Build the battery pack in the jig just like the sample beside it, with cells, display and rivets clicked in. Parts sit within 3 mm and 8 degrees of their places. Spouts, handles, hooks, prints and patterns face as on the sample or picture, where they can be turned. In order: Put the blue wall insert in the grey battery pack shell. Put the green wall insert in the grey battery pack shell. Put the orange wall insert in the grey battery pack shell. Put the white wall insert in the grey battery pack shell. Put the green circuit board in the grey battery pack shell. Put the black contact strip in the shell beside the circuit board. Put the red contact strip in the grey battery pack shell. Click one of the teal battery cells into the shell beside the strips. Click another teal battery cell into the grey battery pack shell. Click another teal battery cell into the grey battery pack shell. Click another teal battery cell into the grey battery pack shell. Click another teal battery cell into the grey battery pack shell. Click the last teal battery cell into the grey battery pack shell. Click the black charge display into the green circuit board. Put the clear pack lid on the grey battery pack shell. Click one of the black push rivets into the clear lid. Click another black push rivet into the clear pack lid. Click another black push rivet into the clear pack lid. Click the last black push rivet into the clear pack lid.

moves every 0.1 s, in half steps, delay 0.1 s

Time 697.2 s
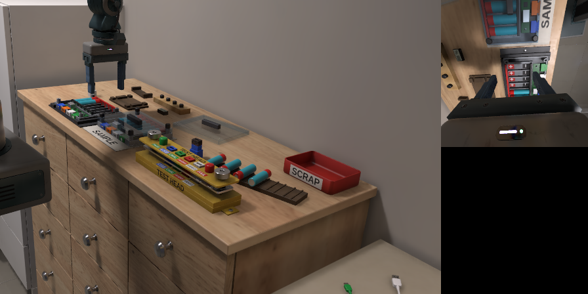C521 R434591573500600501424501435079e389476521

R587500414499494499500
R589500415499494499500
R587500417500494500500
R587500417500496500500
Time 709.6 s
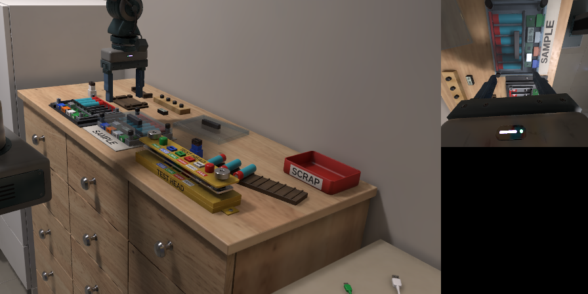C521 R449591556501600501426501432079e400472514

R589500415500494500500e546498482
R587500417499494499500e547502483
R586500416499494499500e553504480
R589500415500494500500
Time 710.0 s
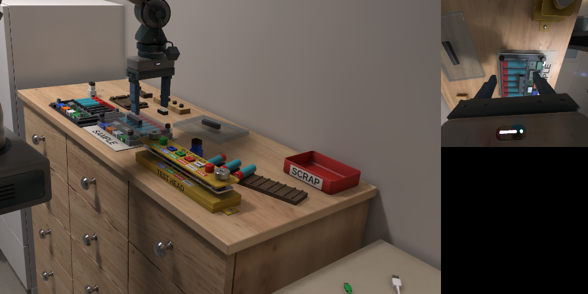C521 R468591538500600500430501429079e410471509

R589502415500494500500
R587506417500494500500
R586508416500494500500
R587510414499494499500
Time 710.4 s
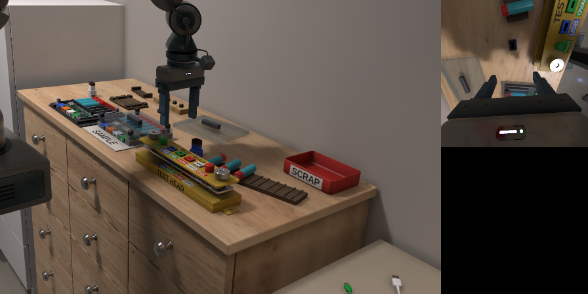C521 R486592519500600501433500426079e423473504

R587510414499494499500
R587510417500494500500
R585512420500494500500
R579512423
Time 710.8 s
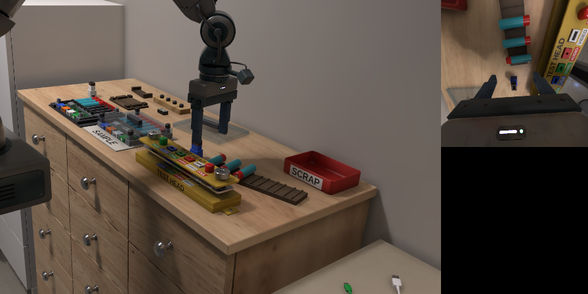C521 R505594500500600500437500423079e438478498

R566510435499496499500
R551508452
R534506468501498499500
R519504482
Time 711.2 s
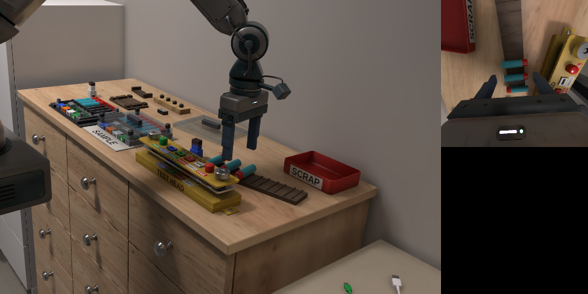C521 R520596486500600500439500421079e449484493

R507500493
R501500499
hold
hold
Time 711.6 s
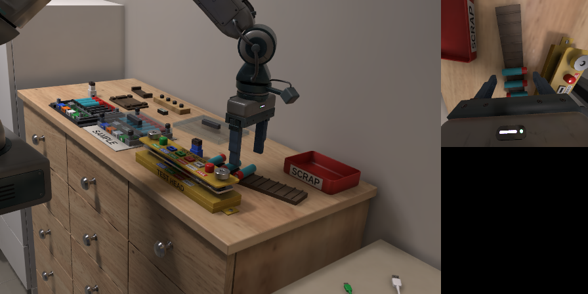C521 R522596483501600500439501420079e451485491

hold
hold
hold
R499500501
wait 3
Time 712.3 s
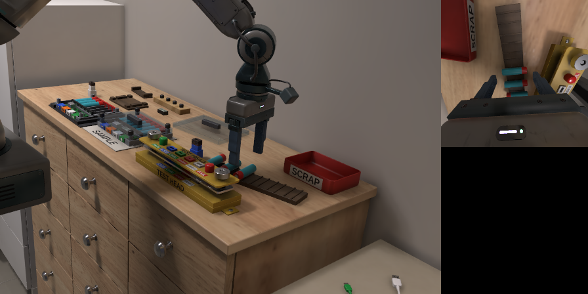C521 R522597484501600500439501421079e451485491

R500508500
R500516500
R500526500
R500530500
R500524500500498500500
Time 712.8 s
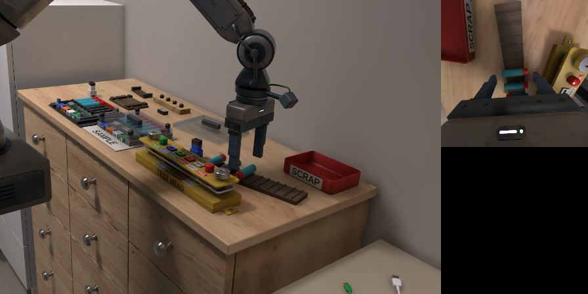C521 R522600484501600500439501421079e452487492

R500512500
R500504500
R500502500500500500460
R500500500500500500460
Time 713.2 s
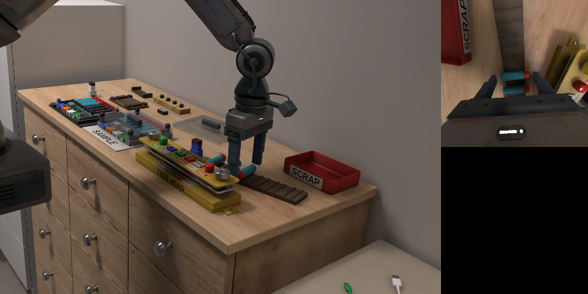C521 R522603484501600500440501420079e454489492

R500500500500500500460
R500500500500500500490
R500498500500500500490
R500490500500500500490
R500476500
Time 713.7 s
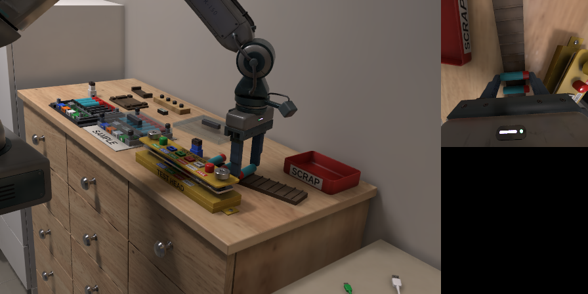C521 R522603484501600500440501420063e454489492

R495458503500498500500
R488446511500490500500
R469456529500476500500
R452476545500460500500
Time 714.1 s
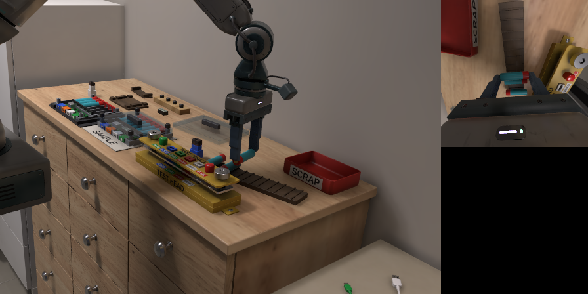C521 R520594485501600500444501417063e450484491

R433490566500444500500
R420496578499434501500
R413500583499430501500
R411500585500428500500
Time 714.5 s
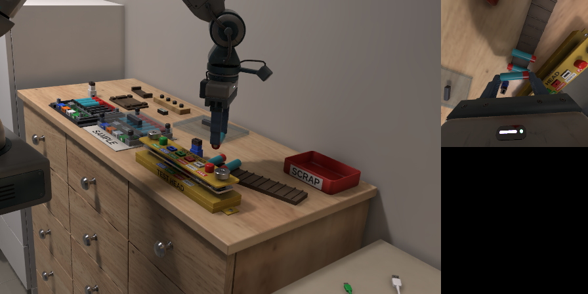C521 R505592500501600500485500401063e440477493

R411500585500428500500
R411500585500428500500
R413500583501428501500
R413500583501428501500
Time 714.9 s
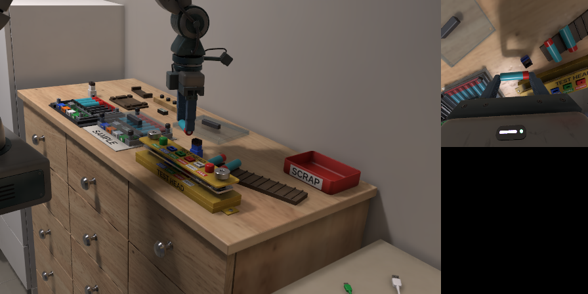C521 R486592519501600500539500408063e430471495

R413500583500430500500
R411498585500430500500
R411500585499428501500e467498525
R413500583500428500500
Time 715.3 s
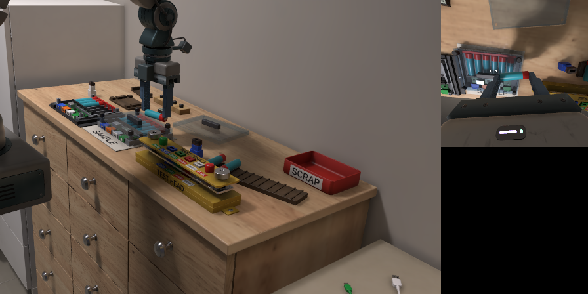C521 R467592538501600500581499441063e422469497

R413500586500428500500
R413498583501428501500
R413500583501428501500
R413500583500430500500
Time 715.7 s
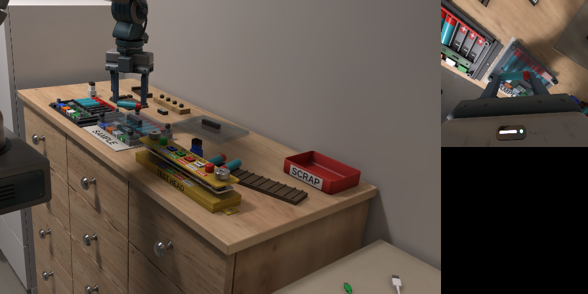C521 R448592556501600501600499492063e417470503

R414500582500430500500
R418504580500432500500
R429512568501442501500
R442520556501452501500
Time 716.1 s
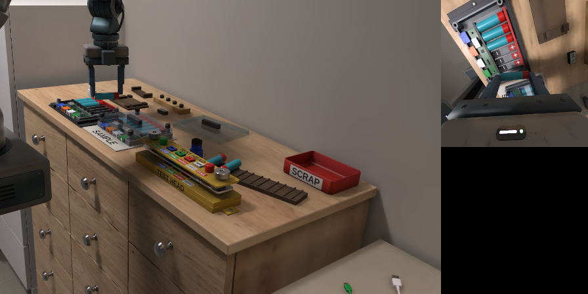C521 R430593574501600500591499543063e414473511

R460522539500468500500
R476518524500480500500
R488512511501490501500
R497506503
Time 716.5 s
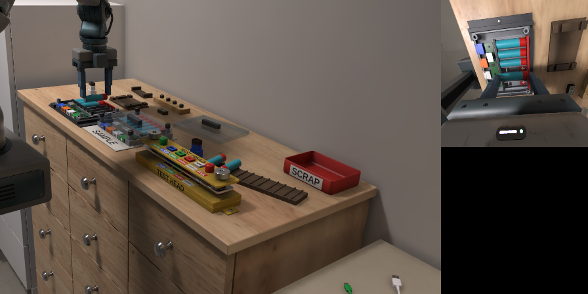C521 R422597582500600500579500562063e413478518

R500502500500500500500
hold
hold
hold
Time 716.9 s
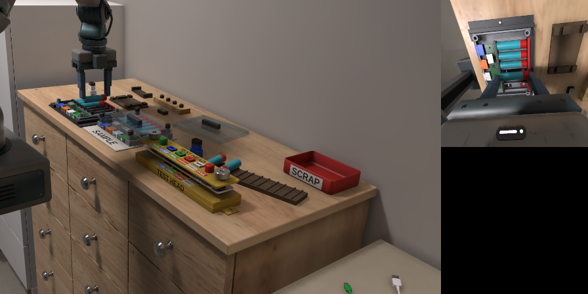C521 R422597582500600501578499562063e413479518

hold
R501504499
R501510499
R501516499
R500520500
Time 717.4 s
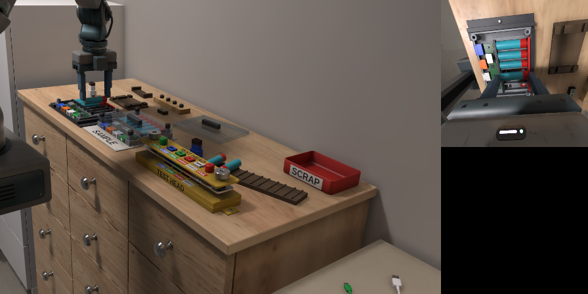C521 R422599582500600501579500562063e414479519

R499518499
R499512499
R500506500
hold
